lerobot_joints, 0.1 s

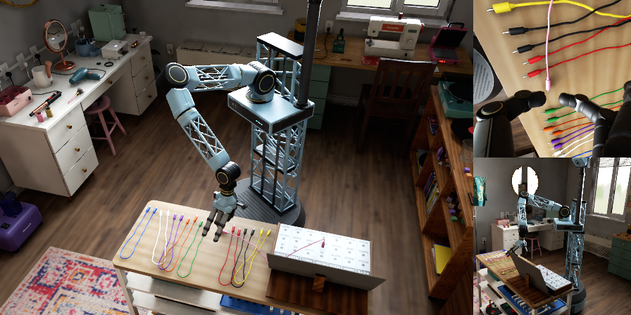R joints 4 71 53 115 84 -48 -93, 544 365 77, 12 6 -99, 92 37 14, 20, tips 0 -22 158, 30 124 157, 0 21 160, -30 124 157. Torso joints 613. Base. Camera 1189 1318 1410, -46 -62 -63, -80 60 0
{"j1.pos": 4.5, "j2.pos": 71.0, "j3.pos": 53.0, "j4.pos": 114.8, "j5.pos": 83.9, "j6.pos": -48.0, "j7.pos": -92.8, "grip.pos": 13, "thumb_x.pos": 0.0, "thumb_y.pos": -22.4, "thumb_z.pos": 157.7, "index_x.pos": 30.3, "index_y.pos": 124.3, "index_z.pos": 156.9, "middle_x.pos": 0.0, "middle_y.pos": 21.1, "middle_z.pos": 160.0, "ring_x.pos": -30.3, "ring_y.pos": 124.5, "ring_z.pos": 157.0, "t1.pos": 612.8, "forward.pos": 0.0, "left.pos": 0.0, "turn_left.pos": 0.0}

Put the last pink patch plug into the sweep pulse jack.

{"j1.pos": 4.4, "j2.pos": 71.9, "j3.pos": 52.1, "j4.pos": 114.6, "j5.pos": 82.0, "j6.pos": -47.7, "j7.pos": -93.0, "grip.pos": 13, "thumb_x.pos": 0.0, "thumb_y.pos": -22.3, "thumb_z.pos": 157.7, "index_x.pos": 30.3, "index_y.pos": 124.4, "index_z.pos": 156.8, "middle_x.pos": 0.0, "middle_y.pos": 20.8, "middle_z.pos": 159.8, "ring_x.pos": -30.3, "ring_y.pos": 124.5, "ring_z.pos": 156.9, "t1.pos": 613.4, "forward.pos": 0.0, "left.pos": 0.0, "turn_left.pos": 0.0}
